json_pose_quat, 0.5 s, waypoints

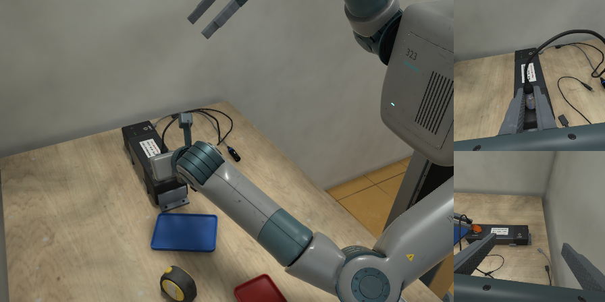R 504 -459 353, 76 3 -65, 1 -100 -3, 128. L 681 -183 135, 12 -85 -52, -99 -14 -1, 17. Camera 784 542 696, -27 -75 -60, -94 34 1
{"right": {"position": [0.504, -0.459, 0.353], "rotation": [0.015, -0.910, -0.001, -0.415], "gripper": 0.128}, "left": {"position": [0.681, -0.183, 0.135], "rotation": [0.319, 0.655, -0.575, 0.372], "gripper": 0.017}}

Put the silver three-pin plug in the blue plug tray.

{"right": {"position": [0.504, -0.460, 0.353], "rotation": [0.015, -0.909, -0.001, -0.416]}, "left": {"position": [0.667, -0.102, 0.126], "rotation": [0.124, 0.706, -0.678, 0.161], "gripper": 0.000}}
